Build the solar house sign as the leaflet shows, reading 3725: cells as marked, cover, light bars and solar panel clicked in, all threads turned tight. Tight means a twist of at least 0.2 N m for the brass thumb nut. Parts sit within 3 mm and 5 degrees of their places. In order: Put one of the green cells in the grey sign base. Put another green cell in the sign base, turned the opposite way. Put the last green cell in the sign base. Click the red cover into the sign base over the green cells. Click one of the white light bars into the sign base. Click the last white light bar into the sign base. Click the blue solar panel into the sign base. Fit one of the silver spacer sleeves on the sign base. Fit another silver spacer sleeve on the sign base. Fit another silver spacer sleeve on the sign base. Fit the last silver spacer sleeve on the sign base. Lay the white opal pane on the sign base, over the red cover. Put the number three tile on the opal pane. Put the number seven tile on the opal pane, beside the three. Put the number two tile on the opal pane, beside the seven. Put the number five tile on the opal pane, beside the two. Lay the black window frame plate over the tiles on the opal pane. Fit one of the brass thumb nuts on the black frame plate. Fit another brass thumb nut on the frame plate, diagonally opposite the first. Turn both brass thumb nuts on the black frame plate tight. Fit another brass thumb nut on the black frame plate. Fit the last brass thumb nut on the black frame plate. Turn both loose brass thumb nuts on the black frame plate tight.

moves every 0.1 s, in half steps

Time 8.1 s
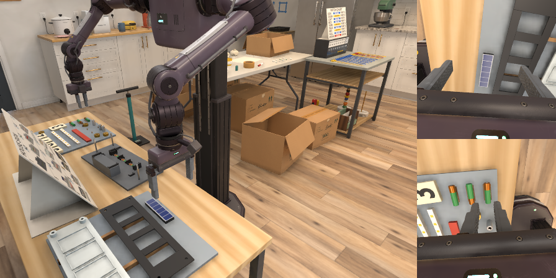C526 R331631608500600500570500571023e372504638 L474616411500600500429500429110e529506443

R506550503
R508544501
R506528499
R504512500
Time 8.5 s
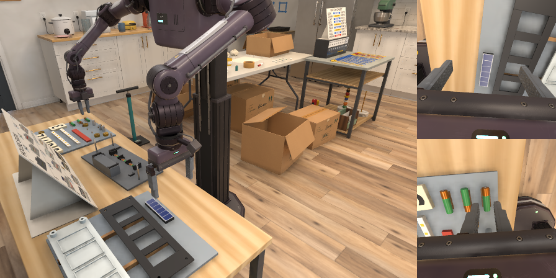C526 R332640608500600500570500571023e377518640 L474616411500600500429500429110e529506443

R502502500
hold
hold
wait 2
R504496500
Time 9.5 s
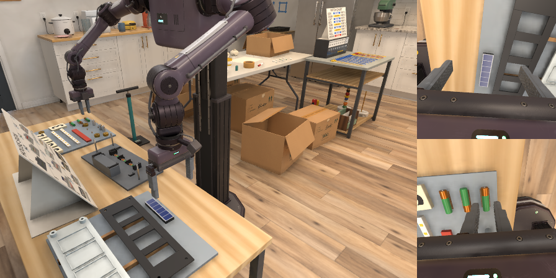C526 R332639609500600500570500571023e377518640 L474616411500600500429500429110e529506443

R502518498498502500500
R500538498
R502544498500502500500
R502536498
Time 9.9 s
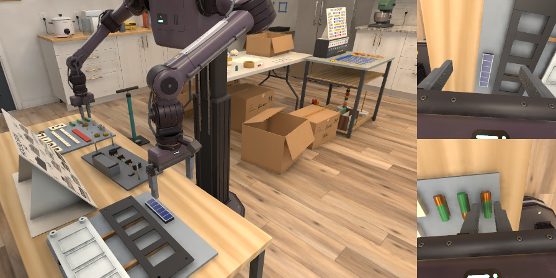C526 R332647608500600500571500570023e379526638 L474616411500600500429500429110e529506443

R504520500
hold
hold
R502498500500500500477
R502498500
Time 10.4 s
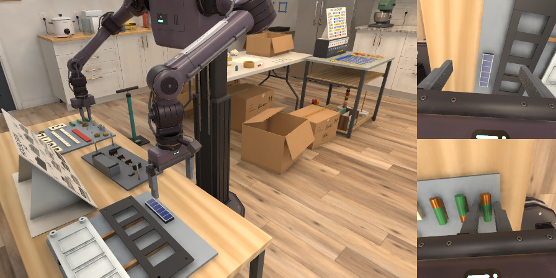C526 R332649608500600500571500570023e380529637 L474616411500600500429500429110e529506443

hold
hold
hold
hold
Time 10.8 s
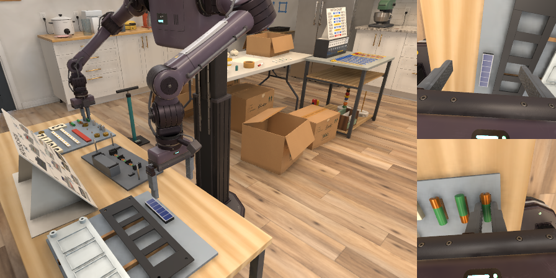C526 R332649608500600500571500570013e380529637 L474616411500600500429500429110e529506443

hold
hold
R502476500
R506454497
R524440474
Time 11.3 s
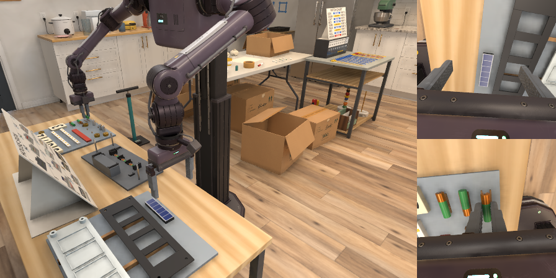C526 R333643607500600500571500570013e379524639 L474616411500600500429500429110e529506443

R547436446
R565442421500498500500
R576456406
R581466403
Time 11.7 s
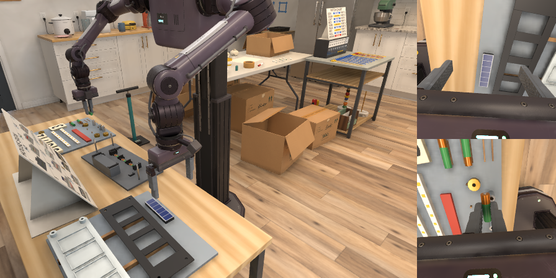C526 R347632589500600500570500571013e376514640 L474616411500600500429500429110e529506443

R581474401
R583480401500498500500
R581484399
R581488399
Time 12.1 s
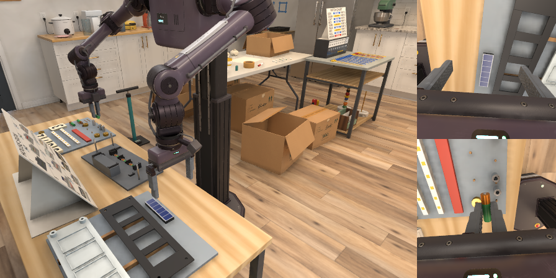C526 R365628566500600500570500572013e379529636 L474616411500600500429500429110e529506443

R581492397500498500500e502584432
R583496397e485562414
R581496399e474544401
R581498399500498498500e473534391
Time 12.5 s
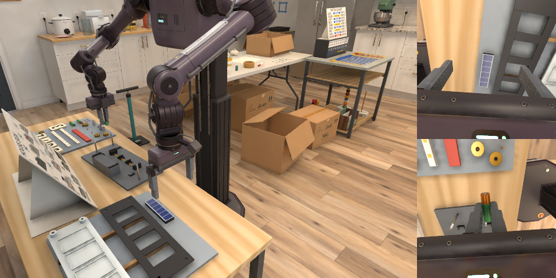C526 R383627543500600500569500572013e376543619 L474616411500600500429500429110e529506443

R581502399e478526380
R581504399e483516372
R581506401e490506367
R581510401500498500500e498494361
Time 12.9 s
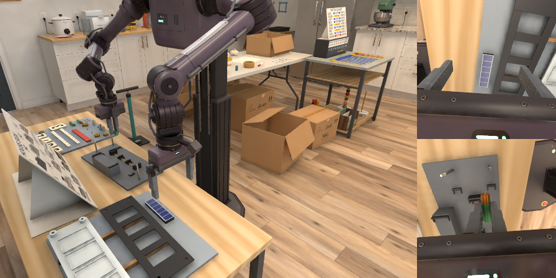C526 R400629520500600500568500573013e373547591 L474616410500600500429500429110e529506443

R581514401e508484358
R581520403e522478359
R574526408498498500500e539482373
R561530423e551498404
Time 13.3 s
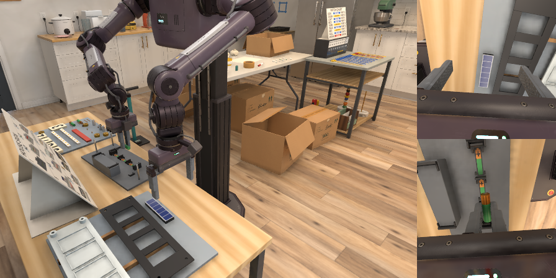C526 R417634499500600500567500574013e378543561 L475616410500600500429500429110e529506443

R549534442e554510434
R531534465
R516530483
R506518497
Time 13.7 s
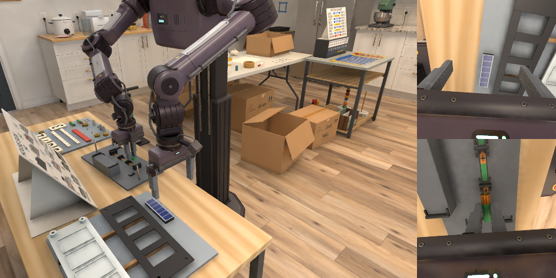C526 R423641491500600500567500574013e386545551 L475616410500600500429500429110e529506443

hold
hold
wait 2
R498500504
hold
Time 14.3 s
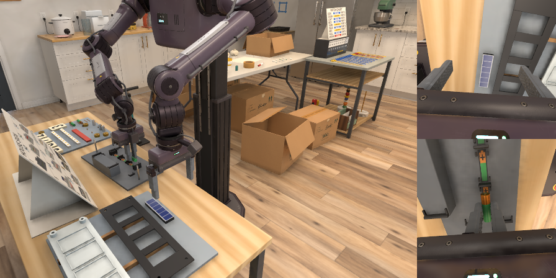C526 R423642491500600500567500574013e387546551 L475616410500600500429500429110e529506443

hold
hold
R497504506509500511500
R497508506516500519500
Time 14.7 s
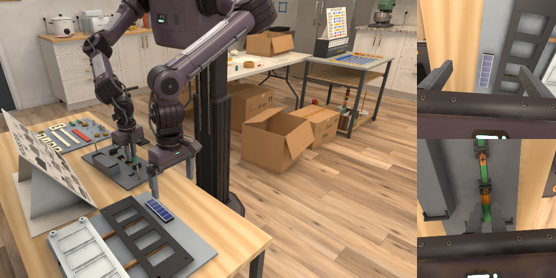C526 R422642492497600502567500574013e389546550 L474616411500600500429500429110e529506443

R500510502513498515500
R500512502507500507500
R500508504502500502500
R502504502498500500500
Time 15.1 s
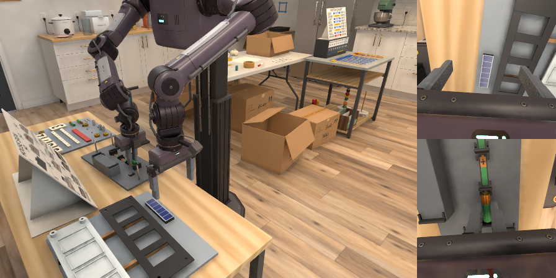C526 R423645491490599509567500574013e395546544 L475616410500600500429500429110e529506443

R500504502489500489500
R500508502482500480500
R500514504485500485500
R500518504
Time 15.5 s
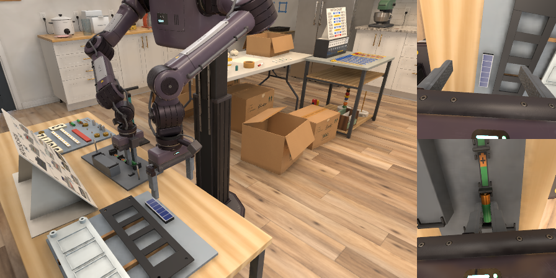C526 R422647492499600500567500574013e389547551 L474616411500600500429500429110e529506443

R502512502
hold
hold
hold
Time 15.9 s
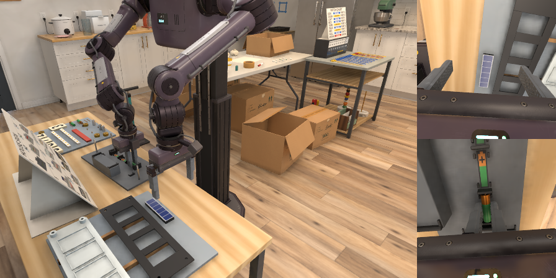C526 R423649491500600500567501574013e389548551 L475616410500600500429500429110e529506443

R498500504500500500510
R498500504500500500509
hold
hold
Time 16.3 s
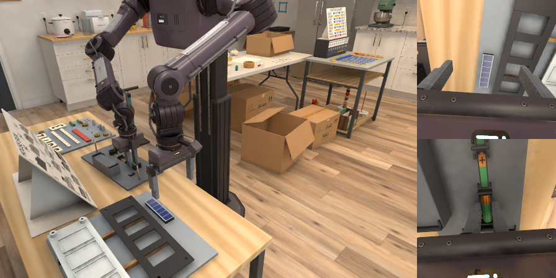C526 R422649492500600500567500574023e389548552 L475616410500600500429500429110e529506443

hold
hold
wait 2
R499480506
R495462516
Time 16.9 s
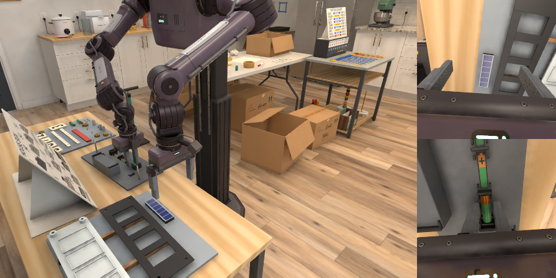C526 R422647492500600500567500574022e388548552 L475616410500600500429500429110e529506443

R482460549
R469466584
R457474607
R452480618500502500500e437478597
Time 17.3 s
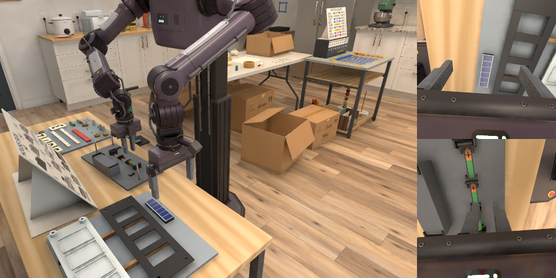C526 R416640507500600499567501574022e377545566 L475616410500600500429500429110e529506443

R447486622e443468601
R446488618
R442490615
R438492615502502498500
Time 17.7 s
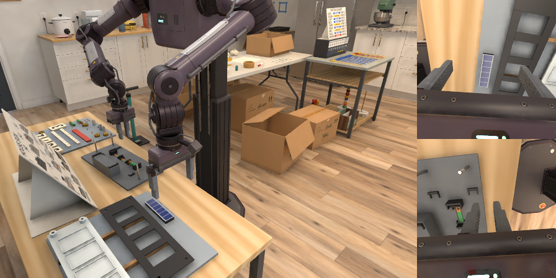C526 R404637533499600499568501573022e366537591 L475616410500600500429500429110e529506443

R432494611
R428496608
R423496602
R417498597500502500500
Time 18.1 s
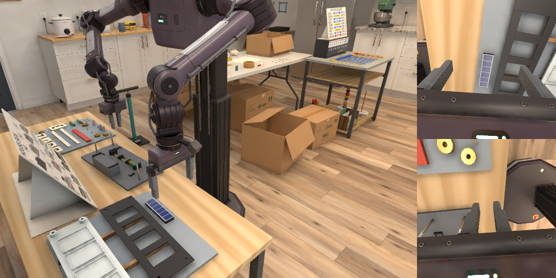C526 R388636556500600500569500573022e364524615 L474616411500600500429500429110e529506443

R410498593
R406498588
R403500582
R397500577500502502500
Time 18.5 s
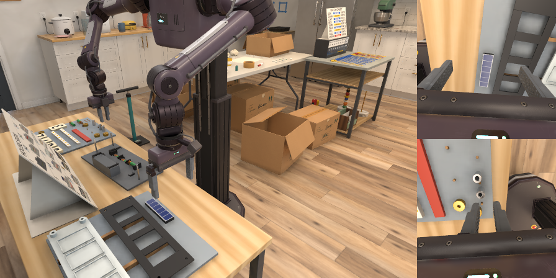C526 R368636576500600500569500572022e368513629 L474616411500600500429500429110e529506443

R395502573
R394502569500502500500
R394504563
R396506559
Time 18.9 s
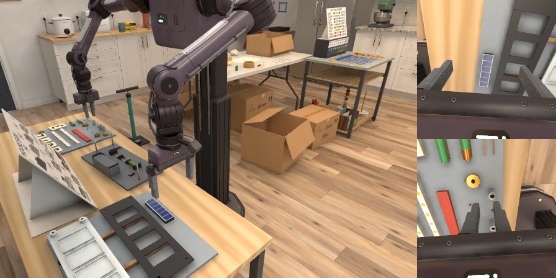C526 R344636591500600500570500571022e369509632 L474616411500600500429500429110e529506443

R409508552500502502500
R426508542
R449508528e488514477
R468508517
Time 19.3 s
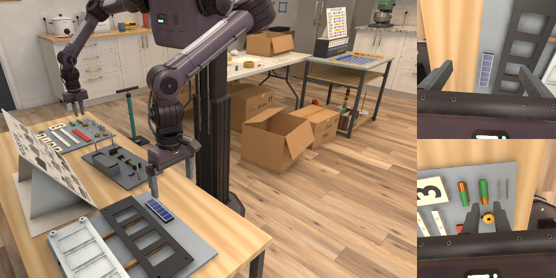C526 R327639601500600500571500571022e368512629 L474616411500600500429500429110e529506443

R485504507
R500502504
hold
hold
hold
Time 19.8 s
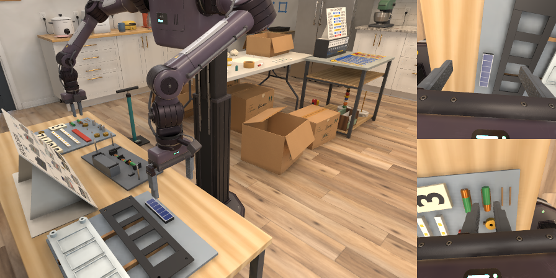C526 R325640601499600500571501571022e367513628 L474616411500600500429500429110e529506443

hold
R504498498
hold
hold
hold
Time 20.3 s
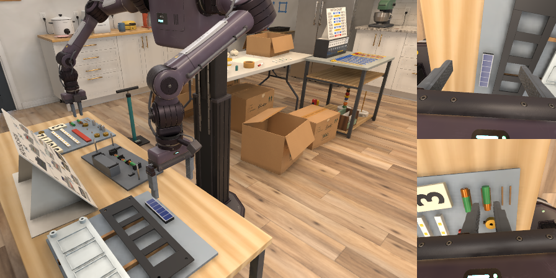C526 R325640601499600500571500571022e367513628 L474616411500600500429500429110e529506443

R502518502
R502538502
R502542500
R502534500500500500500
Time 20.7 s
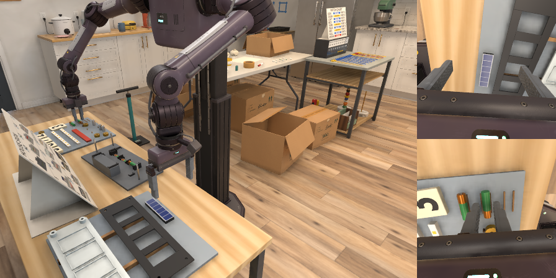C526 R325647601500600500571500571022e366517625 L474616411500600500429500429110e529506443

R504520500
hold
hold
R502496502500500500478
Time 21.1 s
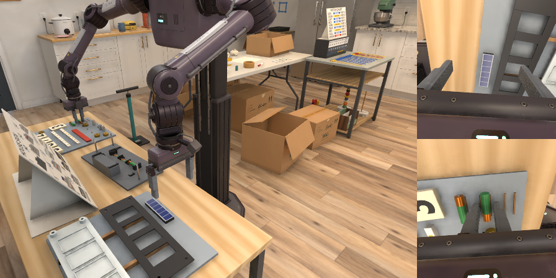C526 R325649601500600500571500571022e366519623 L474616411500600500429500429110e529506443

hold
hold
hold
hold
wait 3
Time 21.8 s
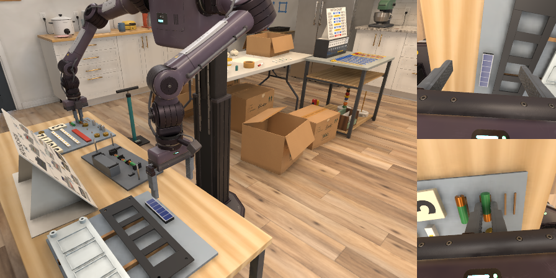C526 R325649601500600500571500571013e366519623 L474616411500600500429500429110e529506443

R504478500
R508454495500492500500
R525438472500466500500
R547434448500440500500
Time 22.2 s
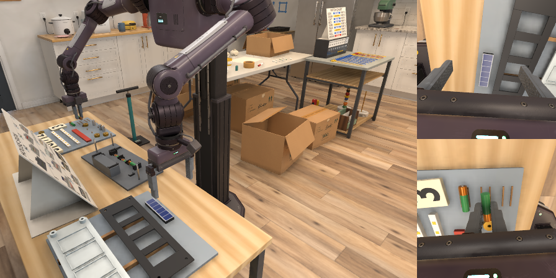C526 R328641599500600500562500578013e367513628 L474616411500600500429500429110e529506443

R567442426500424500500
R580454411500416500500
R585466405500414500500
R587474403500414500500
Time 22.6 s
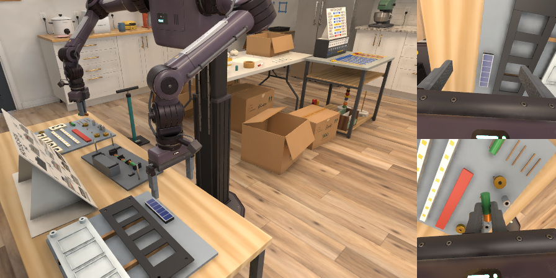C526 R343630580499600500505500600013e367509630 L474616411500600500429500429110e529506443

R587482403500414500500
R587486403500414498500e477526446
R587490403500416498500e474526433
R587492403500416500500
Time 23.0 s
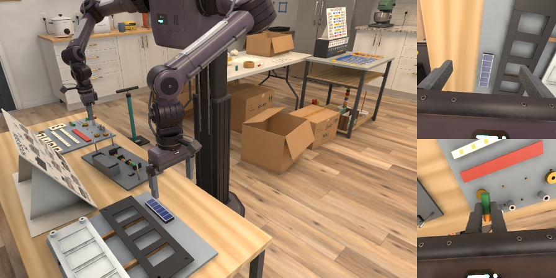C526 R362627558500600500443500582013e363514619 L474616411500600500429500429110e529506443

R589496405500414500500
R589500405500414500500
R587502403500416500500
R587506403500416500500e499530377
